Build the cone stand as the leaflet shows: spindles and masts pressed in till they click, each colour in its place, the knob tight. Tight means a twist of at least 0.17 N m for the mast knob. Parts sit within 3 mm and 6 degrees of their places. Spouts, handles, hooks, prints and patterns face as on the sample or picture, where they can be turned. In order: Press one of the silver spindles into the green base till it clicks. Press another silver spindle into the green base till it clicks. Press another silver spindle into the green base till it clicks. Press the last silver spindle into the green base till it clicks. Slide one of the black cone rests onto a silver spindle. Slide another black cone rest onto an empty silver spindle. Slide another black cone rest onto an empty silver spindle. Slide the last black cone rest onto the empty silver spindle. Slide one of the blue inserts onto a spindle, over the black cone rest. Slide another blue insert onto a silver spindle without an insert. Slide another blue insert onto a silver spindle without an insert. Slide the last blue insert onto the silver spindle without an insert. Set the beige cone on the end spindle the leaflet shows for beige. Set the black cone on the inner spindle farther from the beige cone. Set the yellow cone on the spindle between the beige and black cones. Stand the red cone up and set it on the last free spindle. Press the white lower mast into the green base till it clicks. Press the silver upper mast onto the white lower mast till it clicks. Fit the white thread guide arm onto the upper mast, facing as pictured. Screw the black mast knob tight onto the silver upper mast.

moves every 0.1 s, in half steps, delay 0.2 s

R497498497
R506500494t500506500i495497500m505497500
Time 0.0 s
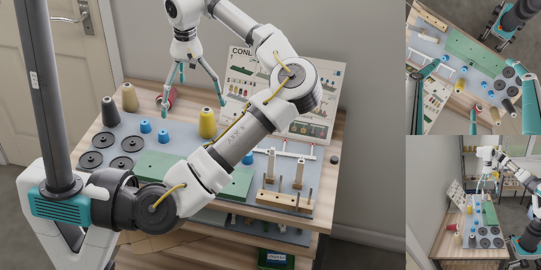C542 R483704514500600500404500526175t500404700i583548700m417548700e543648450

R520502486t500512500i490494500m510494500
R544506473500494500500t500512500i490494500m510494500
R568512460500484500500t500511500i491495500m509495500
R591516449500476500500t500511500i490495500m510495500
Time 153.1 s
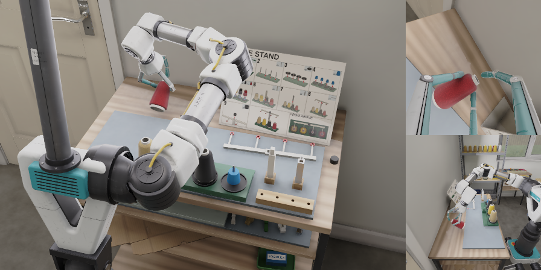C542 R456749596520583553595471509051t500467700i525514699m470517699e511667507

R494502494548500480500
R494502494547500482500
R493500496535500487500
hold
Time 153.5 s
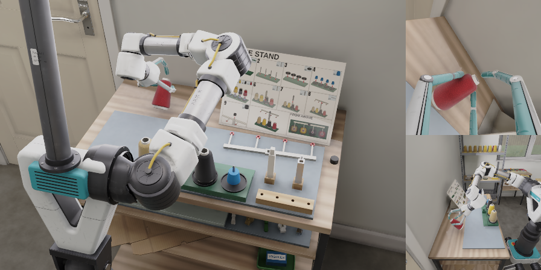C542 R457748597528563572591460499051t500467700i525514699m470517699e508665508

hold
R499498499
hold
hold
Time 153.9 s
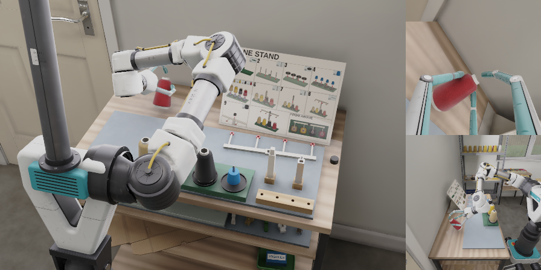C542 R456747597531553579590456494051t500467700i525514699m470517699e506666509

R499502501508500497500
R501508504516500493500
R500514503520498492500
R497516500517498492500
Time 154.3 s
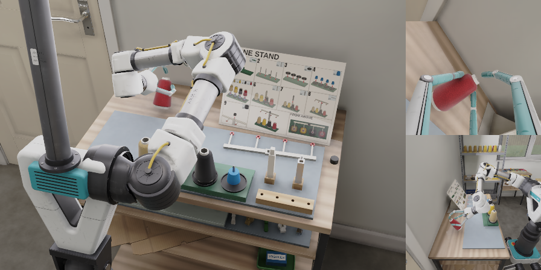C542 R457748597531551580590456493051t500467700i525514699m470517699e506667509

R494510492
R492502483504500499500
R489494475496500501500
R489492469486502506500
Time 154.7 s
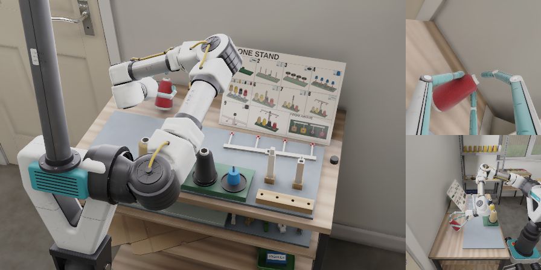C542 R457750598532543585588453490051t500467700i525514699m470517699e504669511

R487494467475502508500
R487496467467502513500
R487498470462500516500
R487500473462500516500e525492483
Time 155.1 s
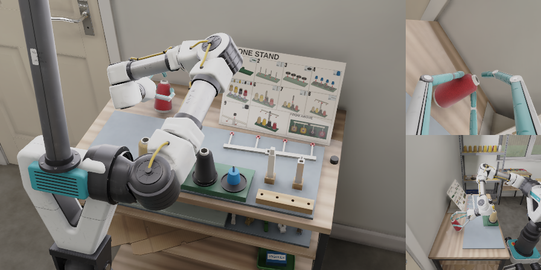C542 R455749593531550581589455493051t500467700i525514699m470518699e506667509

R490500482472500511500e518492487
R492500489483498506500
hold
hold
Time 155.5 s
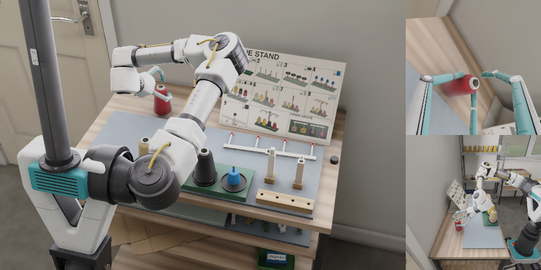C542 R453751588527567570592462501051t500468699i525514699m471518699e509665507

hold
hold
R499498501494500503500t500501500m501498500
R500498503487500504500t500501500m500500501
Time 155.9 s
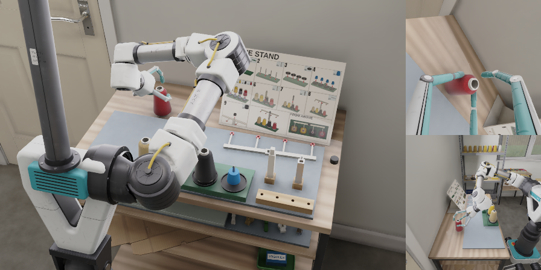C542 R453751588526568568592462502051t500468699i525514699m471518699e509665507

R501496507477502508500t500499500i501501500m499500500
R501496510469500511500t500498500i502501500m498500500
R503494511462500516500t500497500i503502500m498500499
R503496514456500518500t500496500i503502500m497501500
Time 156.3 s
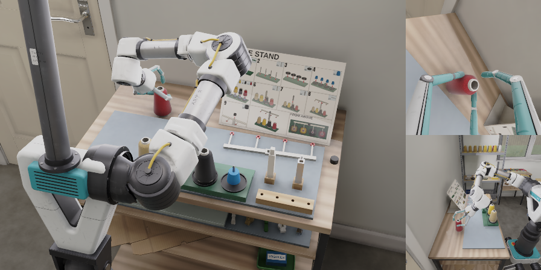C542 R453751588524575561594466505053t500467699i526515699m470519699e511665506

R503496511452500520500t500494500i507504500m495502500
R501498510449500520500m496501500
R500500503449500520500i505503501m499500500
R500504497452500520500m501499500
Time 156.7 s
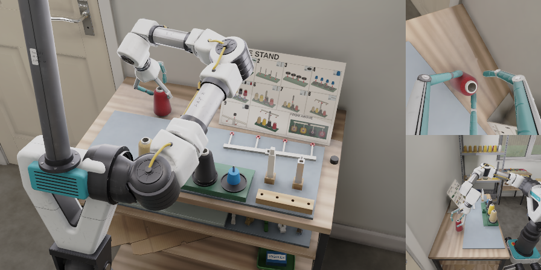C542 R454752589516590540597478513065t500461699i532519699m465521699e512670507

R499504493452500520500
R497506492453500518500
R496504493460500517500
R496504493472500511500
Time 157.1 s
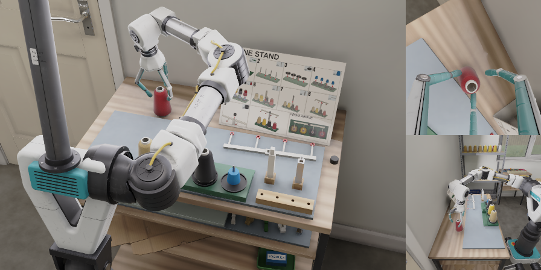C542 R453754587505599513598492517067t500460699i534520700m466520699e509676511

R497502494484498507500
hold
R497498497497500500500
hold
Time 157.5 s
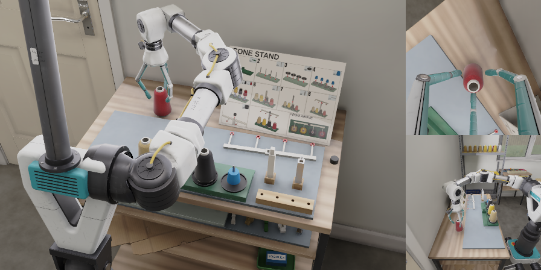C542 R453754585500600501598500518067t500460699i534520700m466520699e506679513

hold
R499498499500500500500
Rt500505500i495497500m504497500
hold
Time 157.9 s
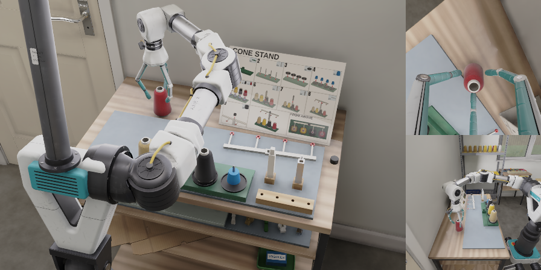C542 R453754585500600500598500517067t500460699i534520700m466520699e505679513

R499498499t500505500m504497500
Rt500505500i495497500m504498500
Rt500505500i495497500m504498500
Rt500505500i495497500m504498500
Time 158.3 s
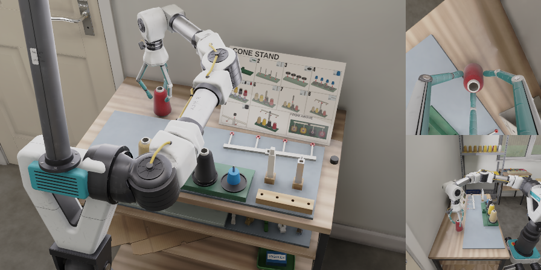C542 R453754585500600500598500518055t500467700i529517700m470517699e505679513

Rt500505500i495497500m504498500
Rt500505500i495497500m504498500
Rt500502499i497498499m503498499
Rt500506498i492495497m508495498
R500490497t500510497i486492495m513492496
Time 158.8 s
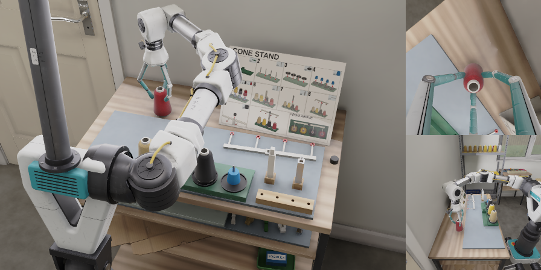C542 R453754585500600500598500518046t500471700i525515700m474515700e506679513

R501474493t500511497i485491495m514492496
R510452479i486492496
R523434458i487492496m514492496
R540426432
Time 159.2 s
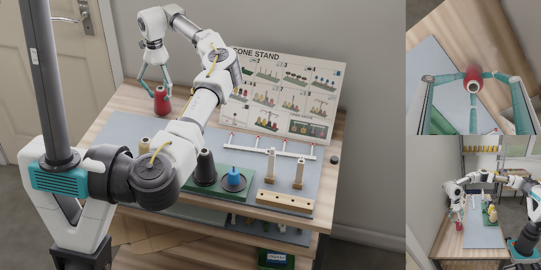C542 R453752584500600500598500518044t500472699i523514699m474515699e506678512

R554430410
R564440394
R567448385e598474419
R569454383e595478414
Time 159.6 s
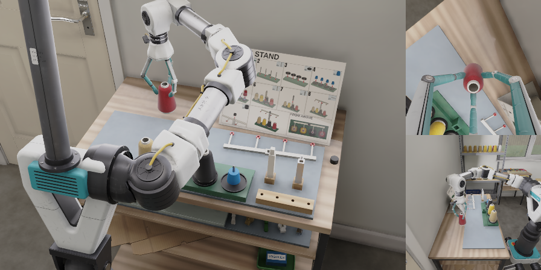C542 R461741572500600501598500518043t500472699i523514699m474515699e519672503

R571456381e591484410
R571458381e586490405
R569456383e581494402
R569458383e574496401
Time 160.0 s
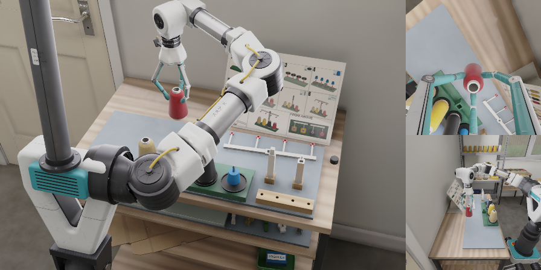C542 R473734554500600501598500518043t500472699i523514699m474515699e534669489

R569456383e571502395
R569458383e567504391
R569456383
R571458381
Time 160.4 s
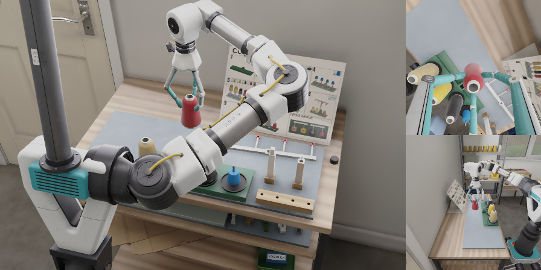C542 R484728535500600501598500518043t500472699i523514699m475515699e546668472

R569458383
R569458383
R569456383
R571460381
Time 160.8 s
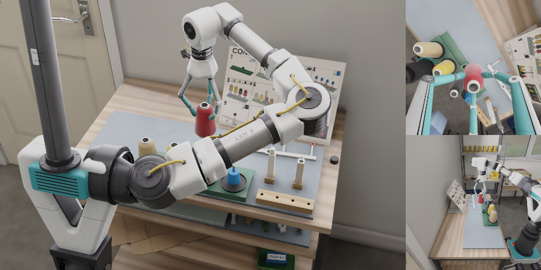C542 R496721517500600501598500518043t500472699i523514699m475515699e555671453

R571464381
R567486388
R558514400
R542538424
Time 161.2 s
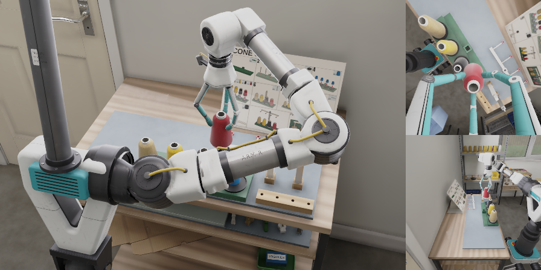C542 R508716498500600501598500518043t500472699i523514699m475515699e559677433

R524548453
R510540479
R500526494
hold
